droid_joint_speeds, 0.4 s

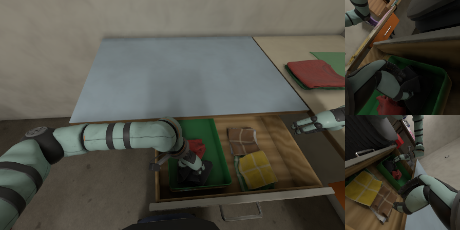R joints 6 65 34 107 151 -122 -29, 396 -423 204, 15 4 -99, 9 99 5, 20, tips 13 23 104, 18 56 106, 3 56 105. L joints 75 27 -71 107 96 -71 -5, 350 -88 61, 1 4 -100, 40 92 4, 31, tips 13 -18 105, 17 -61 105, 4 -62 105. Torso joints 128. Base. Head -5 38. Camera 226 -10 567, 57 -7 -82, -8 -100 2

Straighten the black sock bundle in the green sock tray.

[0.00, 0.00, 0.00, 0.00, 0.00, 0.00, 0.00, 0.75, 0.000, 0.000, 0.000, 0.000, 0.000, 0.000, 0.000, 0.000, 0.000, -0.07, -0.02, -0.03, -0.06, -0.06, 0.04, -0.08, 0.61, 0.000, 0.000, 0.000, 0.000, 0.000, 0.000, 0.000, 0.000, 0.000, 0.000, 0.000, 0.000, 0.000, 0.00, 0.00]
